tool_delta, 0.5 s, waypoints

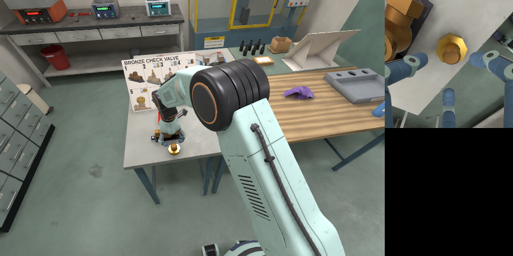R -95 636 452, 1 100 -1, 27 -1 -96, 60, tips 0 -38 146, 33 19 146, -33 19 147. Camera 1534, 0 77 63, 100 0 0

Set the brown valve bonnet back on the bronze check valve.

R502504527500500499501t500499500i501501500m499501500
